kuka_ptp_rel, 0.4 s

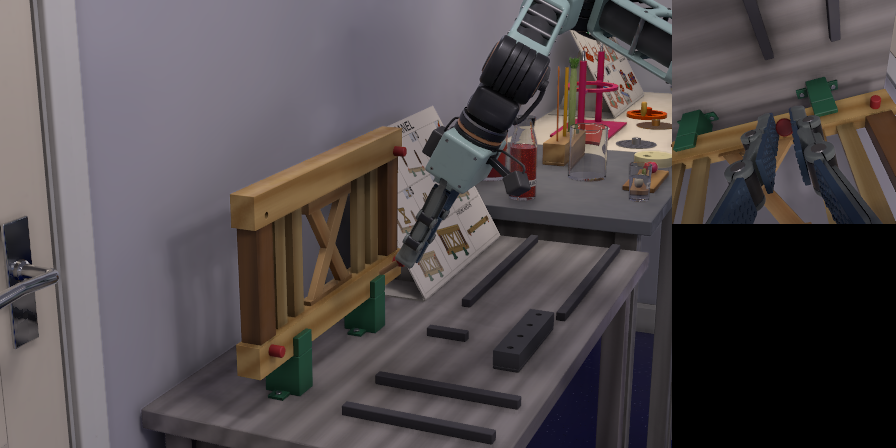R joints 32 70 92 134 78 -83 -78, 435 201 972, 47 2 -88, -6 100 -1, 14. Torso joints 382. Base. Camera -190 1494 1419, 48 -83 -28, -87 -50 -2

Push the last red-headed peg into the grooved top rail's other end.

PTP_REL {A1 -13.14, A2 -3.83, A3 -5.81, A4 -0.79, A5 -13.64, A6 -5.92, A7 12.95}
GRIP(0.0)
